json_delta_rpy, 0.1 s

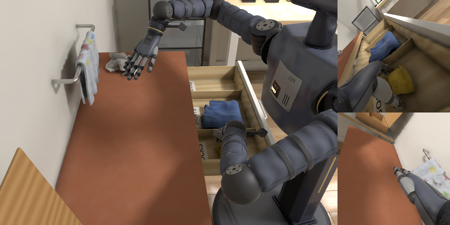R 473 -329 902, 1 0 -100, 76 65 0, 29, tips 55 104 74, 27 144 97, 4 153 102, -18 145 98, -40 123 85. L 227 -94 647, 0 0 -100, 22 97 0, 94, tips 15 7 124, 21 -101 126, 4 -102 125, -12 -102 122, -28 -101 104. Base. Camera 671 697 1550, -20 -75 -63, -97 25 0

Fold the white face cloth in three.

{"left": {"position": {"x": 0.1, "y": -0.2, "z": 12.2}}}
